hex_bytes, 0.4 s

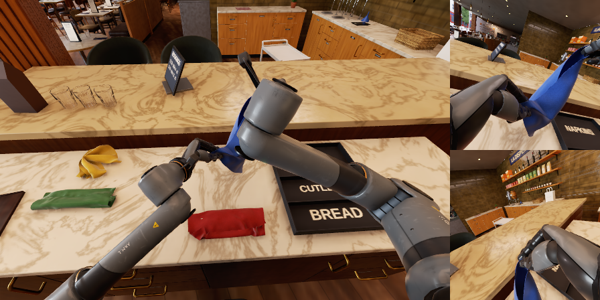R 90 257 453, -37 61 70, 85 -8 52, 0, tips 14 41 124, 24 48 124, 6 50 126, -13 48 121. L -22 420 389, 77 54 34, 33 11 -94, 0, tips 16 -41 124, 24 -52 125, 6 -50 126, -13 -48 121. Base. Head -3 46. Camera 643, 0 72 70, 100 0 0

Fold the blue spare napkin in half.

7A08008207FF73E979FFF8008008008008008008008008008008008007EE7D576D7B568885CFFF800800800800800800800800800800800800800800800800800
